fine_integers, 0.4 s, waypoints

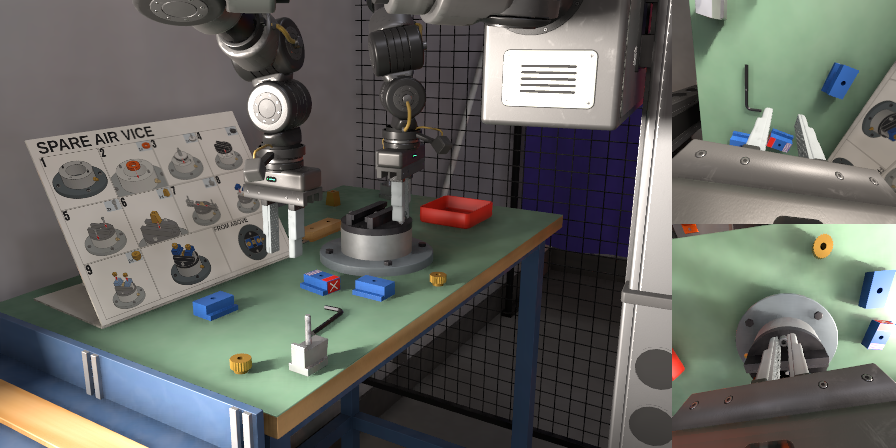R 334 -25 94, 0 0 -100, -1 100 0, 12. L 396 270 107, 1 0 -100, 99 -10 1, 32. Base. Camera -156 1120 427, 46 -84 -27, -88 -47 -2
33432,-2471,9380,-166,31368,-35,1192,39560,27010,10705,23301,21041,85,3248,0,0,0

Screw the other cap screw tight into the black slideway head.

33420,-2511,9363,14057,28060,-60,0,39562,26971,10707,23304,21043,93,3248,-1,-1,2
